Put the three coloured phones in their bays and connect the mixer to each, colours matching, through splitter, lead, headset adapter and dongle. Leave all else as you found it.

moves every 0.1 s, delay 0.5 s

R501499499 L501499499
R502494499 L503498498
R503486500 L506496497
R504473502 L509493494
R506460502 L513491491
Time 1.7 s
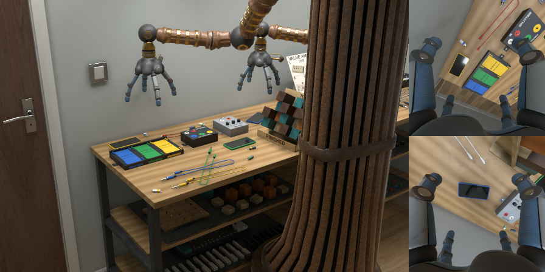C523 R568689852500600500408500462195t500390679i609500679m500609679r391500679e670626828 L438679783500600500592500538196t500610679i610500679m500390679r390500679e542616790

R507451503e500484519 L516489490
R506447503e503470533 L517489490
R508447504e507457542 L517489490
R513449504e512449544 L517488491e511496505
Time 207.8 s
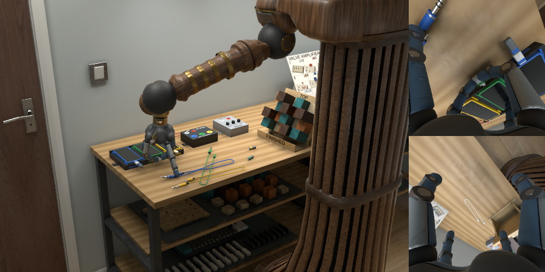C523 R668666834500600500417500445195t500390679i609500679m500609679r391500679e758606783 L451731721493599509417500444011t500515664i636499665m500485664r367500667e464626616

hold
hold
hold
hold
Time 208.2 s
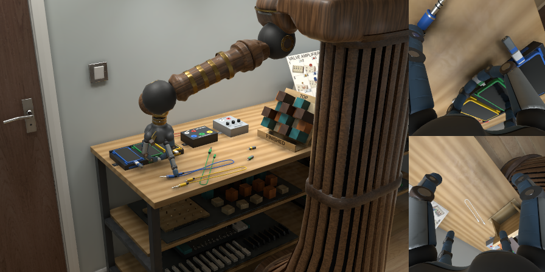C523 R668666834500600500417500445195t500390679i609500679m500609679r391500679e758606783 L450731722494599509417500444011t500515664i637499665m500485664r367500667e464626617

L499501500
L498501501
hold
L499500501
L499500501
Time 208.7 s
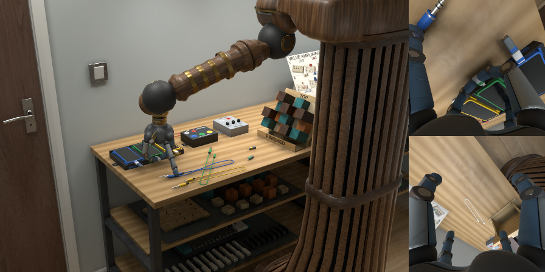C523 R668666834500600500417500445195t500390679i609500679m500609679r391500679e758606783 L450731722493599509417500444011t500515664i637499665m500485664r367500667e464626617

L499500501
hold
hold
hold
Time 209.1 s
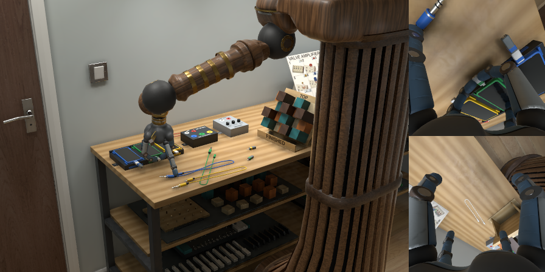C523 R668666834500600500417500445195t500390679i609500679m500609679r391500679e758606783 L449731722493599509417500444011t500515664i637498664m500485664r367500667e464626618

hold
hold
hold
L499501500t500492494i498501502m499513491r499500500
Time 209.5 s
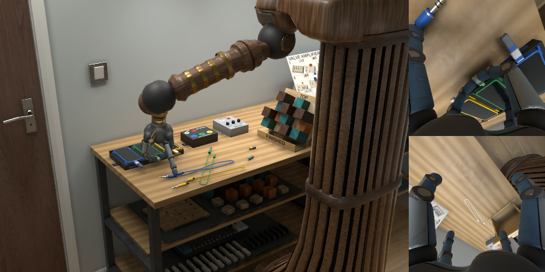C523 R668666834500600500417500445195t500390679i609500679m500609679r391500679e758606783 L449731723493599509417500444011t500515664i637499665m500485664r367500667e464626618

L499501501t500483486i495501503m499525478r501500501
Lt500476477i492501505m499535464r505500504
L499500501t500475476m499536461r508500505
L498501502i492501505r508500505
L497501503i492501505r508500505
L496501504m499537461r508500505
L496502505r508500505
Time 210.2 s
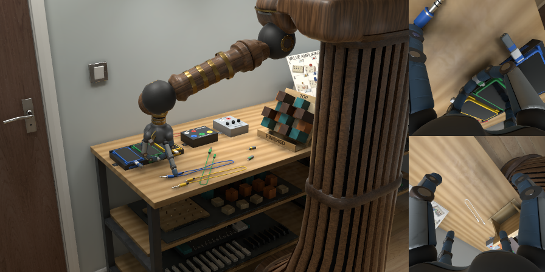C523 R668666834500600500417500445195t500390679i609500679m500609679r391500679e758606783 L449731723493599509417500444009t500514663i637499664m500486663r366500667e463627618

L496502506
L495503506m498536462r508500505
L495503507
L494503507i492501505r508500505
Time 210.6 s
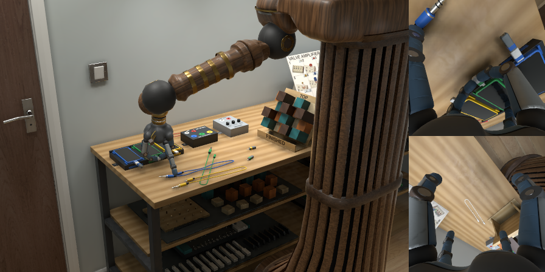C523 R668666834500600500417500445195t500390679i609500679m500609679r391500679e758606783 L449731723493599509417500444008t500513662i636499665m501485663r368500668e463627619

L494504508r508500505
L495505507
hold
Lr504500502
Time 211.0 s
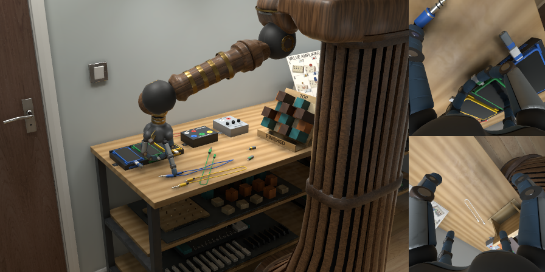C523 R668666834500600500417500444195t500390679i609500679m500609679r391500679e758606784 L448731724493599510418500443008t500514663i637499664m504486663r371500670e463627619

hold
hold
Lr505500503
L496505506
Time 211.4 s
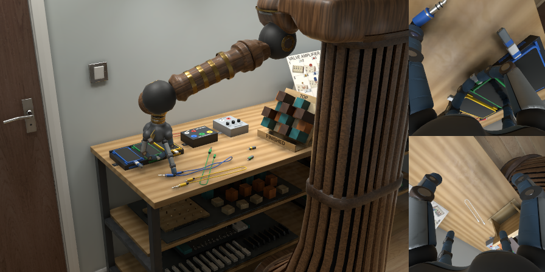C523 R668666834500600500417500445195t500390679i609500679m500609679r391500679e758606784 L448731725492599511418500443008t500514663i637498664m506486662r375500673e463627620

hold
hold
L495505507
L494505508r504501502
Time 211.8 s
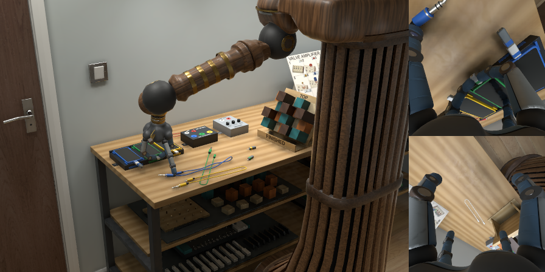C523 R668666834500600500417500445195t500390679i609500679m500609679r391500679e758606784 L448731725492599511418500443008t500514663i637498664m507486662r375500673e463627620

Li492501505
L496505507i493500504
Li493500504r505500502
hold
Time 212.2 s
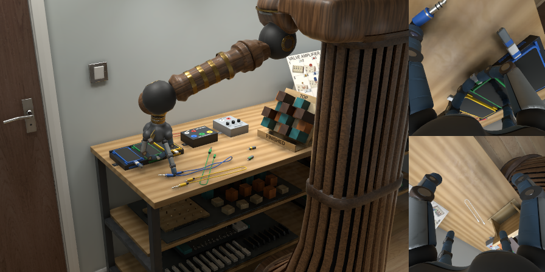C523 R668666834500600500417500445195t500390679i609500679m500609679r391500679e758606784 L448731725492599511418500443008t500514663i637498664m507486662r375499673e463627620

hold
Lr508500504
hold
Lt500477479i496500502m495534467r506500503
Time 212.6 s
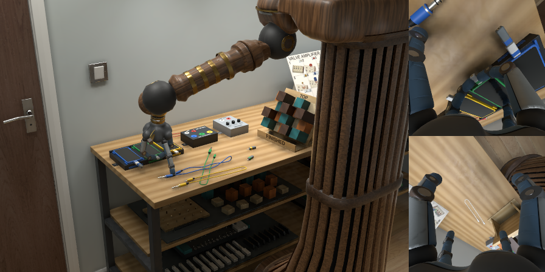C523 R668666834500600500417500445195t500390679i609500679m500609679r391500679e758606784 L447731726492599511417500444008t500514663i631500668m507486662r376500673e463627620

L497504504t500489491i498500501m497518487r503500502
L499504501t500501500i500500501m500501500r499500500
L500504500i500500501m500499500r499500500
Lt500502500i499500500m500498500r501500500
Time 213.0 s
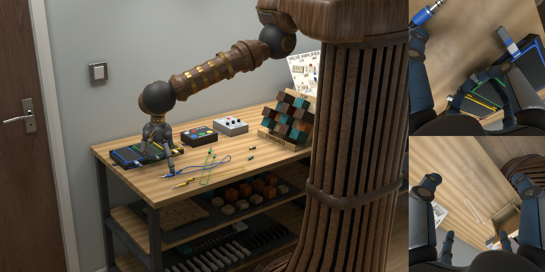C523 R668666834500600500417500445195t500390679i609500679m500609679r391500679e758606784 L447731726492599511417500444008t500514663i630500668m507486662r376500673e463627620

Lt500502500i500500499m499498500r501500500
Lt500503500i499500500m499496500
Lt500507500i506500497m496493500r494500496
L501502499t500505500i506500497m495494500r492499495
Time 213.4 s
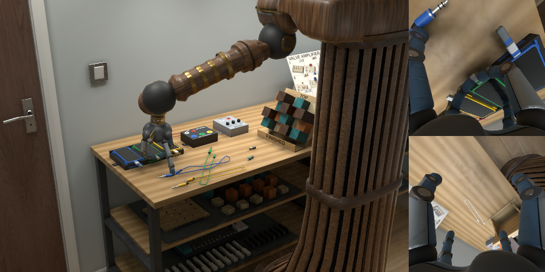C523 R668666834500600500417500445195t500390679i609500679m500609679r391500679e758606783 L447731726492599511417500444009t500514663i630500668m507486662r375500673e463627620

Li513500491m495497500r484499489
Lr484499488
Li510501492r488500490
Li504500497m499500500r495500496
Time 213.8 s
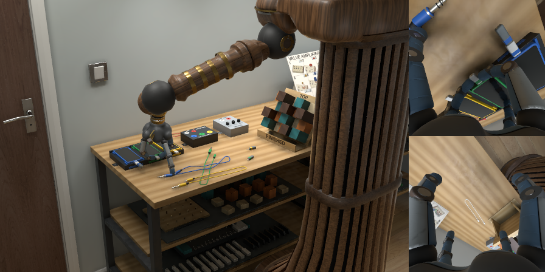C523 R668666834500600500417500445195t500390679i609500679m500609679r391500679e758606783 L447731726492599511417500444015t500517663i632500667m507483663r374500671e463627620

L501499500i501500499
hold
L501500500
Li503500498
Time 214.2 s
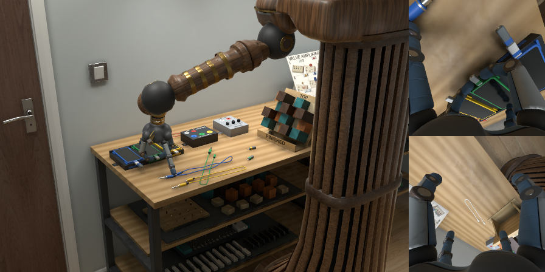C523 R668666834500600500417500445195t500390679i609500679m500609679r391500679e758606783 L447732726492599511417500444025t500522663i643500660m501478663r359500662e463628620

Li502500498
L501499499i502500498
hold
hold
